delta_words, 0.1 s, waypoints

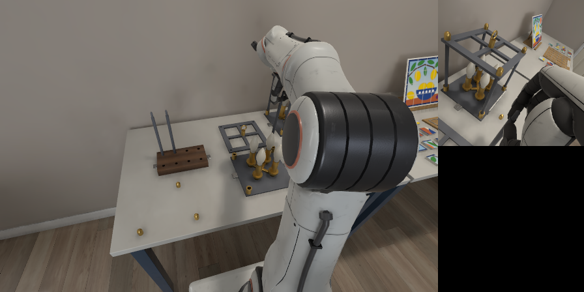R 251 411 697, -6 98 21, 91 -4 42, 0, tips 24 51 154, 26 78 156, 9 64 89, -14 61 79, -31 59 72. Base. Head -14 43. Camera 1497, 0 68 73, 100 0 0

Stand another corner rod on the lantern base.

R right 15 down 5 away 2 cw 2t501510496i502492495m500499500r500500500l501500500 B500500500 E501500
